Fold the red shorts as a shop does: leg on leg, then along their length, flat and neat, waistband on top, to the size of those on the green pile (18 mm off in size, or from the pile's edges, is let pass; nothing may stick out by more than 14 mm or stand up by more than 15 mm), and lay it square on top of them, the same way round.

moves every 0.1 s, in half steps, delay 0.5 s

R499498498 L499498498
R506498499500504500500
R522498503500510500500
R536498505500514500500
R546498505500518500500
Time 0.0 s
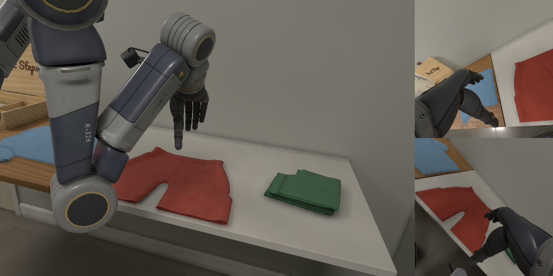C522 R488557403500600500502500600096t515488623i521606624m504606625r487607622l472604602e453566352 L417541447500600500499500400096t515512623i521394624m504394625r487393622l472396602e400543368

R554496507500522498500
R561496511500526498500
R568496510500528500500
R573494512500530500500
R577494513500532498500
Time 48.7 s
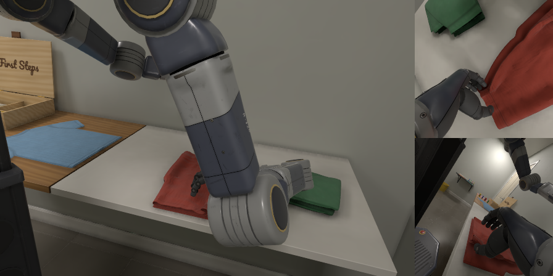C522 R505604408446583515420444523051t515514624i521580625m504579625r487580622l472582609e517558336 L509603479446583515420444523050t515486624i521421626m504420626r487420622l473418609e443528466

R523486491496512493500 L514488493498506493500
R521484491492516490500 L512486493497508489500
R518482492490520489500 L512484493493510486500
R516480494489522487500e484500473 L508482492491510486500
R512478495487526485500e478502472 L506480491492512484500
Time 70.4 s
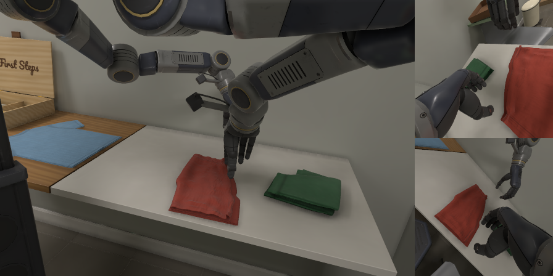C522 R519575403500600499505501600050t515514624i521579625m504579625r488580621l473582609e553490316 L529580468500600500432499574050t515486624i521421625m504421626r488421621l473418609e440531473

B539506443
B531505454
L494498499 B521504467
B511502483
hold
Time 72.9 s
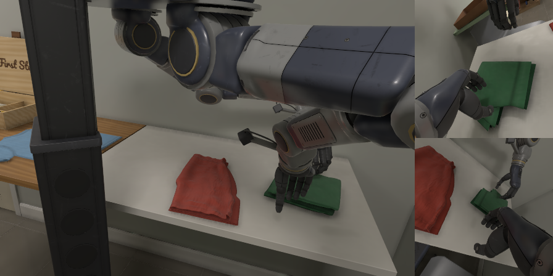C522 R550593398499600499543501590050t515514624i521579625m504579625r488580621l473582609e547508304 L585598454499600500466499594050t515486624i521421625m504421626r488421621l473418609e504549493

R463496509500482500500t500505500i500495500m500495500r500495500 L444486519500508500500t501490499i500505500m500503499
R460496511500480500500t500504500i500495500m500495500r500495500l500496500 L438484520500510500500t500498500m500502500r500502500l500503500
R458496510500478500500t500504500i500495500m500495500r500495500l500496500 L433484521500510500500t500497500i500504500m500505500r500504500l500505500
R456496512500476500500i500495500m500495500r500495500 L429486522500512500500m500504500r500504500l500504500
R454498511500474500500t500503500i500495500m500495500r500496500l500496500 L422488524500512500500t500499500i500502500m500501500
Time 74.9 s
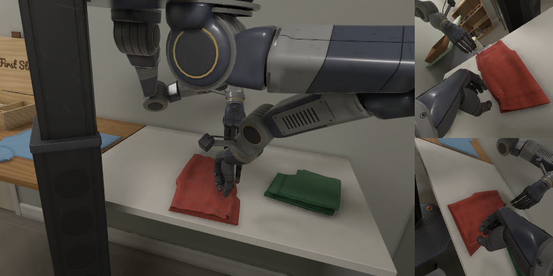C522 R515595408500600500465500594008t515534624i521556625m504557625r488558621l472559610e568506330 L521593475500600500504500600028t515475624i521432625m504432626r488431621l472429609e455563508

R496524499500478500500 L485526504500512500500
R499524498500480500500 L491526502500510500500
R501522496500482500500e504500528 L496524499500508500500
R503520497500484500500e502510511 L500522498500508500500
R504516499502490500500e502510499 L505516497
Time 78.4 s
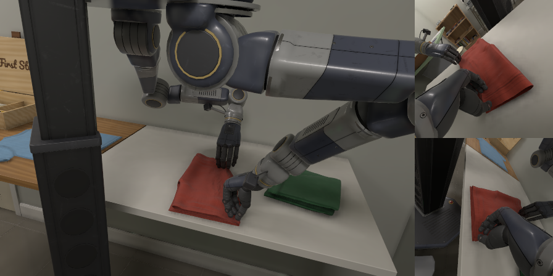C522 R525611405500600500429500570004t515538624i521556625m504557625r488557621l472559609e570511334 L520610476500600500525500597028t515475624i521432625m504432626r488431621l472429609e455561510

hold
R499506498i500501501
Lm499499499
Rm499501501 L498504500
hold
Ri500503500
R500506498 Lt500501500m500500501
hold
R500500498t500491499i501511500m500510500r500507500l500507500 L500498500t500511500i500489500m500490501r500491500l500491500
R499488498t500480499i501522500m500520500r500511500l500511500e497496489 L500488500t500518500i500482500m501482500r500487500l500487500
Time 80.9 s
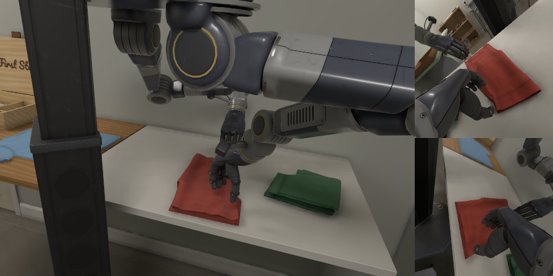C522 R515596410500600500448500585055t515512625i521582625m504582625r488582622l473585609e567513328 L522598474500600500525500597056t515489624i521418625m504418625r488418621l472416609e459557512

R456498530500528498500 L504496474
R458500531500528500500 L501498469500500500500
R460502529500528500500 L500498465
R462504530500526498500 L499500463
R466506531500526498500 L497502460
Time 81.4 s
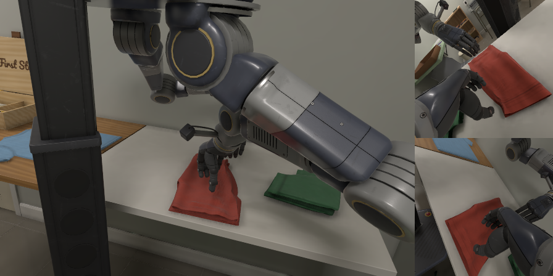C522 R504593417499600500471500596055t515512625i521582625m504582625r488582622l473585609e558541327 L524595470500600500525500597056t515489624i521418625m504418625r488418621l472416609e462557512

R472508530500524500500 L496504458
R476510529500524500500e459538543 L492504455e510506492
R481510526500524500500e463530541 L491506453
R485508527502522500500 L491506453
R491508527502518499500 L489508452
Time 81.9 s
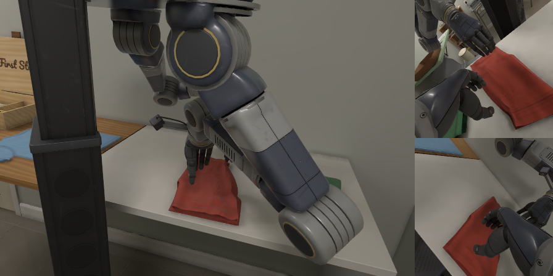C522 R494594426499600500497500600055t515512625i521582625m504582625r488582622l473585609e545565341 L525595461500600500525500597056t515489624i521418625m504418625r488418621l472416609e465558511

R494510523500514498500 L489508452
R497510522500510500500 L489508452
R501510521 L489508454
R504508519 L488508458
R506508518 L490506458500500500500
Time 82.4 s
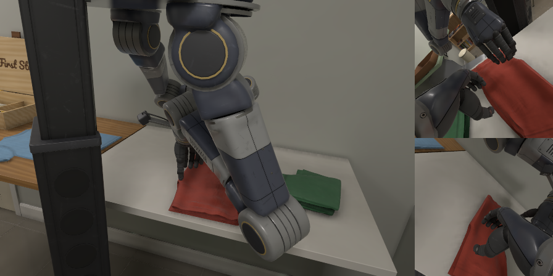C522 R489596434499600500519500598055t515512625i521582625m504582625r488582622l473585609e532576352 L523596449500600500525500597056t515489624i521418625m504418625r488418621l472416609e467561508

R503506513 L491504469
R501502504 L493502486
hold
hold
hold
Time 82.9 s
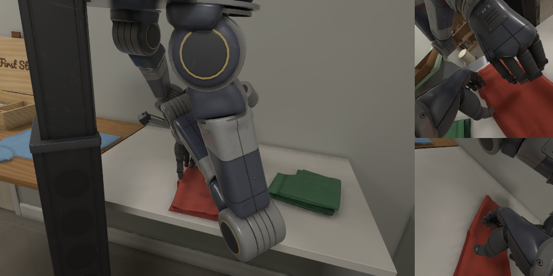C522 R489599440499600500525501597055t515512625i521582625m504582625r488582622l473585609e523580354 L520599437500600500525500597056t515489624i521418625m504418625r488418621l472416609e469564504

R500504498 L500504498
R500508498 L501510496
R500512498 L501514496
R501516496500502498500 L501518496
R501520496 L500520498
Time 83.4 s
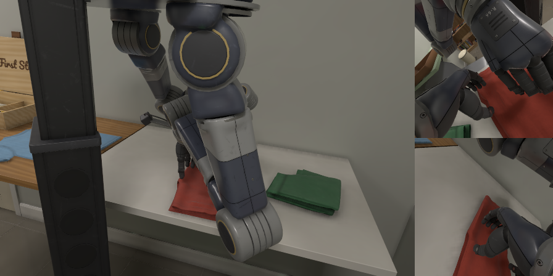C522 R490600441499600500525500597055t515512625i521582625m504582625r488582622l473585609e522580355 L519599434500600500525500597056t515489624i521418625m504418625r488418621l472416609e470565502

R500522498 L500522498
R500524498 L500524498e498500500
R500524498 L500524498
R500520498 L500520500
R500514498 L499514498
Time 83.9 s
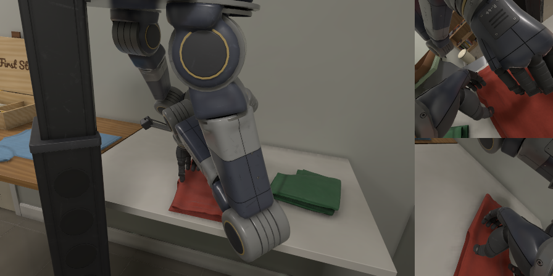C522 R490603441500600500525500597055t515512625i521582625m504582625r488582622l473585609e525579354 L520603433500600500525500597056t515489624i521418625m504418625r488418621l472416609e469566501

L499508498
R498502500
hold
hold
hold
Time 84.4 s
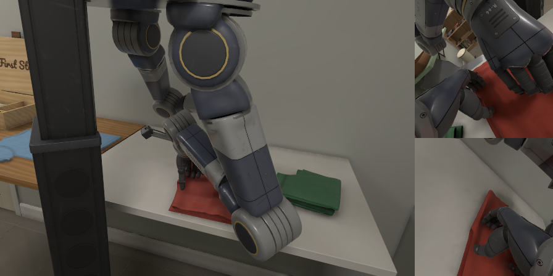C522 R491609441500600500525500597055t515512625i521582625m504582625r488582622l473585609e529577353 L520609433500600500525500597056t515489624i521418625m504418625r488418621l472416609e468567500

R499504498 L498502500
R499508498 L498506500
R500512500 L500506500
R500512500
R499510498 L499502498
hold
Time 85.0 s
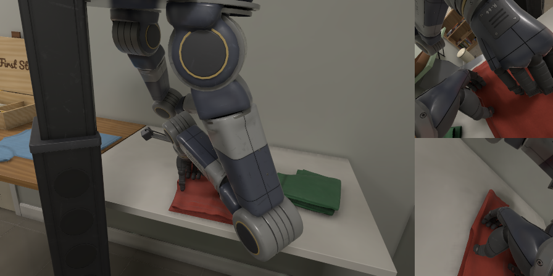C522 R491610441500600500525500597055t515512625i521582625m504582625r488582622l473585609e529577353 L520610433500600500525500597056t515489624i521418625m504418625r488418621l472416609e468567500

L498502500
Rt500501499 L498502500
R500506498 L498504500
Lm500501500
hold
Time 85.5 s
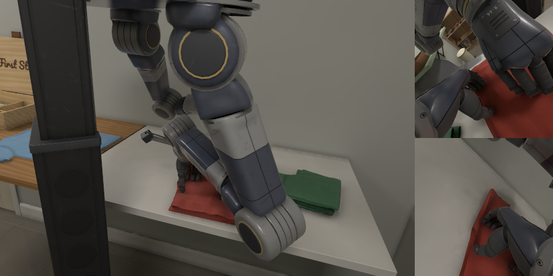C522 R490611441500600501525499597055t515511625i521582625m504582625r488582622l473585609e530577353 L520611433500600500525500597056t515489624i521418625m504418625r488418621l472416609e468567500

Lt500499500i500501500r499499500
Lm499500500
Rt501501501
Rt500505500i500496500m500496500r500496500l500496500 L500502500t500496500i500504500m500504500r500504501l500504500
R499506498500500498500i500495500m500495500r500495500l500495500 L500502500500500500500t500495500i500505500m500505500r500505500l500505500
R499506498502500499500t500505500i500495500r500495500 L500504500498500500500t500495500i500505500r500505500l500505500
R500506498502500499500t500505500i500495500m500495500r500495500l500496500 Lt500495500i500505500m500505500r500505500l500505500
Ri500495500m500495500r500495500l500495500 Li500505500m500505500r500505500l500505500
Ri500495500m500495500r500495500 Lt500496500i500505500m500505500r500505500l500505500
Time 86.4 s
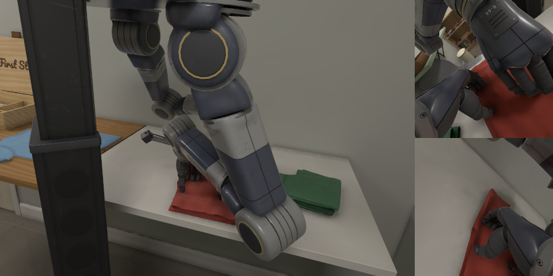C522 R491611441500600501525499597056t515511624i521582625m504582625r488582622l473585609e530577353 L520611433500600500525500597055t515488624i521418625m504418625r487418621l472416609e468567500

R500508498t501505500i500495500m500495500r500495500l500495500 Lt500495500i500505500m500505500r500505500l500505500
Ri500495500m500495500r500495500l500495500 Li500505500m500504500r500505500l500505500
Ri500495500m500495500r500495500l500495500 Lt500495500i500506500m500505500r500505500l500505500
Rt500505500i500495500m500495500r500495500l500495500 Lt500495500i500506500m500504500r500505500l500505500
Rt500505500i500495500m500495500r500495500l500495500 Lt500494500i500506500m500504500r500505500l500505500
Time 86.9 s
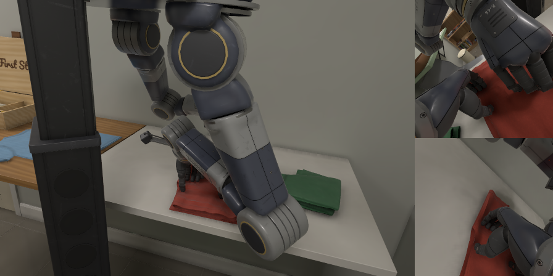C522 R491611441501600502525498597045t514515624i521576625m504575625r488574622l473577609e531576353 L520611433500600499525501597044t515484624i521424625m504425625r487425622l472424609e467568500

R498506500i500495500m500495500r500495500l500495500 Lt500494500i500506500m500504501r500505500l500505500
Rt501505500i500494500m500495500r500495500l500495500 Lt500494500i500507500m500504501r500505500l500505500
Rt501506500i500494500m500495500r500495500l500495500 Lt500494499i500507499m500505500r500505500l501505500
R500508498i500494500m500495500r500495500l500495500 Lt500493500i500508500m500506500r500505500l501505500
Rt501506500i500494500m500495500r500495500l500495500 Lt500494500i500507500m500506500r500505500l500505500
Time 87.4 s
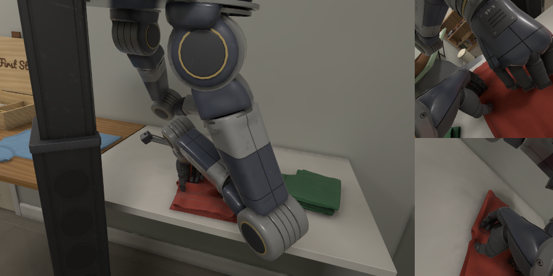C522 R491611441501600502525498597037t515517624i521569625m504569625r488567622l472570609e531576353 L520611433500600499525501597033t515480625i521431626m504432625r487433622l472432609e467568500

Rt501506500i500493499m500495500r500495500l500495500 Lt500495500i500506500m500505500r500505500l500505500
Rt501507500i500492499m500495500r500495500l500495500 Lt500493500i500508499m500506500r500505500l500505500
Rt501507500i500493499m500494500r500495500l500494500 Lt500492500i500508499m500506500r500506500l500505500
R499508498t501502500i500494500m500494500r500494500l500494500 Lt500494499i500508498m500506499r500506500l500505500
Ri500494500m500494500r500494499l501494500 Lt500497499i500504499m500507499r500506500l500505500
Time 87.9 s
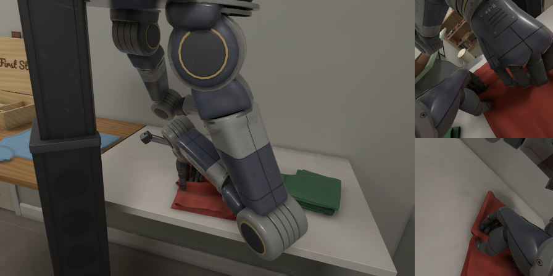C522 R491611441501600502525498597026t514521624i521562626m504562625r488559622l472562609e531576353 L520611433500600499525501597018t515473624i521439626m504439625r487440622l473440609e467568500

Ri500493499m500494500r500495499 Lm500507499
R499506498i500494498m500494499 Lt500493498i500503499m500502499
Rt501513498i500494498m500497498 Lt501478494i499510496m501504497
Rt503527492i499489495m501495496 Lt503465486i498517492m501507495
Rt505539485i498482491m501492495 Lt505457479i498522489m501511494
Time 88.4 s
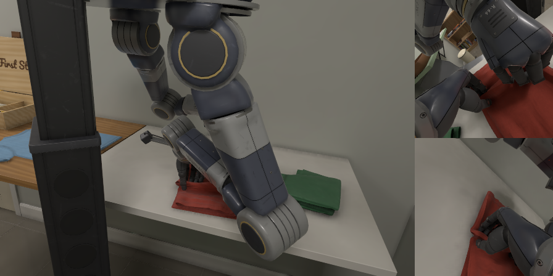C522 R491611441501600502525498597015t514525625i521554626m504555626r488552622l472553609e531576353 L520611433500600499525501597008t515470626i521447626m504446626r487449622l472448609e467568500

Rt505541482i497480489m501490494
Rt505539483i497480490
Rm501489495
Rt505538483i497478489 Lt505459480i498523489
Rt506539482m500487494
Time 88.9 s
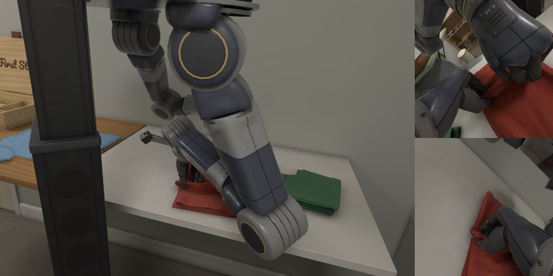C522 R491611441501600502525498597007t514527624i522548625m504550625r487548622l473549609e531576353 L520611433500600499525501597005t516468625i522448626m504448626r487452622l472451609e467568500

hold
Rt505540482 Lt505458479m503512494
R498504500t505540482 L500502500
R498498500 L500496500i497524488
R499490498 L500488500
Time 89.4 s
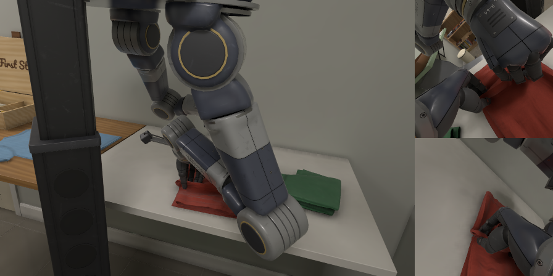C522 R491611441501600502525497597004t514530624i521548625m506550626r487549622l473549609e531576353 L520611433500600499525501597004t515467625i521448626m502448625r487452622l472451609e467568500

R499482498m497487493 L500480500
R496476499 L498476500500500500500
R496474499 L498474500
R498472500t506540482 L498472500
R498472500 L499470498
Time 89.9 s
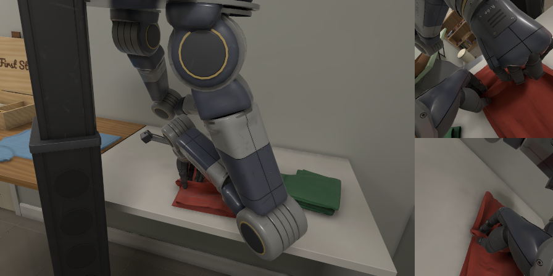C522 R491610441501600502525498597004t514530624i522548625m508550626r487549622l473549609e531577353 L520610433500600499525501597003t516466625i521448626m501448625r487452622l472451609e467568500

R498472500 L500470498
R498472500 L499472498
R498472500m499486493 L498474500
R499474498 L498476500
R499478498t507540481 L500478498
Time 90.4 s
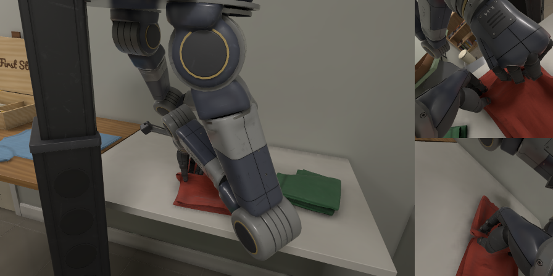C522 R491604441501600502525498597004t513530624i522548625m507550626r487549622l473549609e529578354 L520604433500600499525501597003t515466625i521447626m501448626r487452622l472451609e469566501

R499482498t507541481 L500482498
R499488498 L498488500
L498494500
hold
R498500500
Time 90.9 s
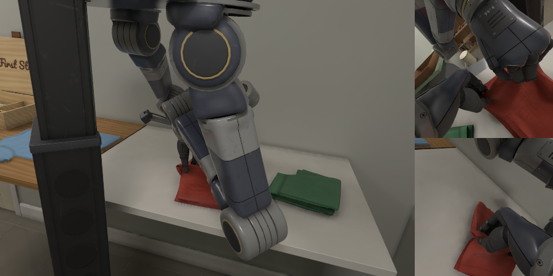C522 R491597441501600502525498597003t513531624i522548625m501549626r487548622l473549609e524580355 L520596433500600499525502597003t515466625i521447626m501448626r487452622l472451609e471564502

hold
hold
hold
hold
hold
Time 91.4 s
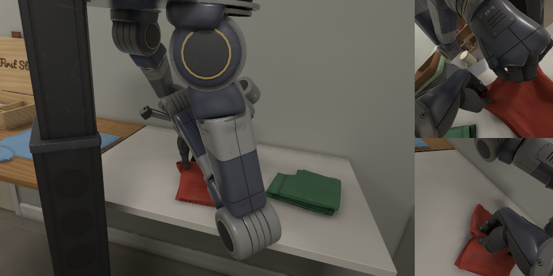C522 R491594441501600502525498597003t513531624i522548625m502549626r487548622l473549609e521580356 L520594433500600499525501597003t515466625i521447626m501448626r487452622l472451609e472564503

hold
Re515496506
Re537490517
Re551484527
Re558478533
Re561472537
Re560468539
Re559464543
Re559458547
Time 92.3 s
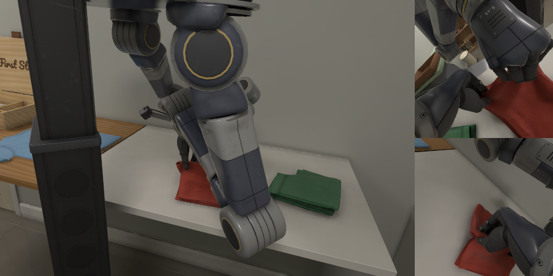C522 R491595441501600502525498597003t513531624i522548625m502549626r487548622l473549609e525579357 L520594433500600499525501597003t515466625i521447626m501448626r487452622l472451609e472564503

Re554452548
Re550448549
Re547446551
Re541442553
Re536438554
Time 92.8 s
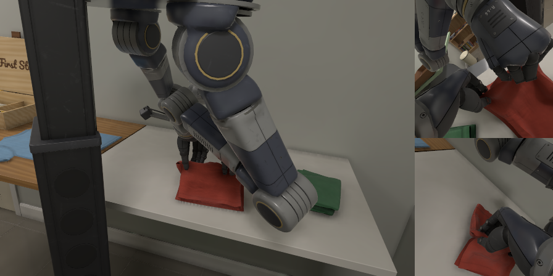C522 R491595441501600502525498597003t513531624i522548625m502549626r487548622l473549609e541571368 L520594433500600499525501597003t515466625i521447626m501448626r487452622l472451609e472564503

Re530436553
R500496500e524440547 L499494498
R500482500498500501500e513460530 L499482498502500500500
R498468500496500501500e504480515 L500470500502500499500
R498462500e500490510 L500464500502500499500
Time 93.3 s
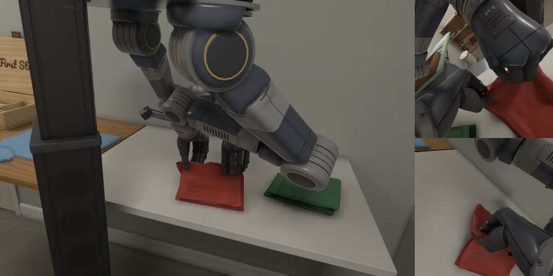C522 R491595441501600502525498597003t513531624i522548625m502549626r487548622l473549609e554557382 L520594433500600499525501597003t515466625i521447626m501448626r487452622l472451609e472564503

R500462502e501486513 L500462500
R500462502e506476518 L500462500
R500462502e504476517 L501462502
R500462502e503484511 L500462502
R501462502e502488509 L500462502
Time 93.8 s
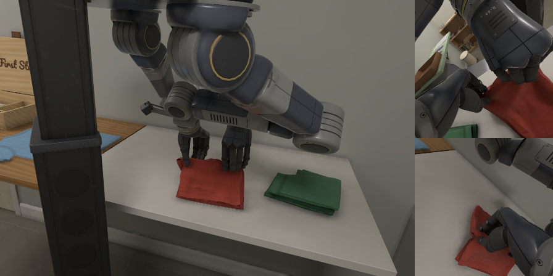C522 R491591441500600501525499597003t513531624i522548625m502549626r487548622l473549609e559545392 L520591433500600499525501597003t515466625i521447626m501448626r487452622l472451609e474563503

R501464502e502488509 L501464502
R501466504e502488509 L503466503
R503466505e502486509 L503466505
R503468505e502486507 L503468505500498500500
R503470503500496500500 L504470507500496500500
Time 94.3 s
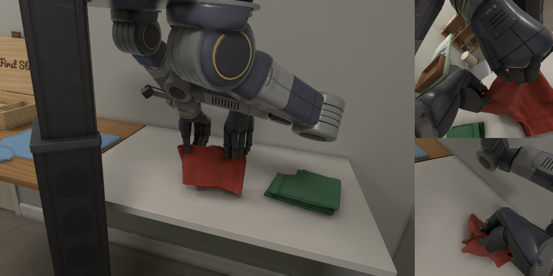C522 R491581442500600500525500597003t513531624i522548625m502549626r487548622l473549609e559540396 L520581434500600500525500597003t516466625i521447626m501448626r487452622l472451609e478558505

R503470503500492500500 L505472512500492500500
R504472501500490500500 L507474514500490500500
R506476501500488500500 L509474514500488500500
R508478502500486500500 L510478517502486500500
R508480502500484500500 L512480519502484500500e494486515
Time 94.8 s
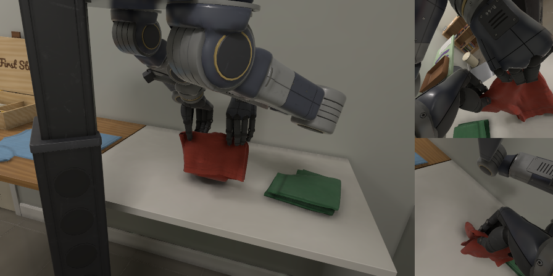C522 R492571443500600500525500597003t513531624i522548625m502549626r487548622l473549609e560537399 L521571435500600500525500597003t515466625i521447626m501448626r487452622l472451609e483554507

R510482502500482500500 L514482520500482500500e490488514
R512484503500482500500 L514484520500480500500e489492512
R514486501500480500500e516506461 L515486522500480500500
R516488502500478500500e515512456 L517488525500480500500
R516490502500478500500e514506458 L518490527500478500500
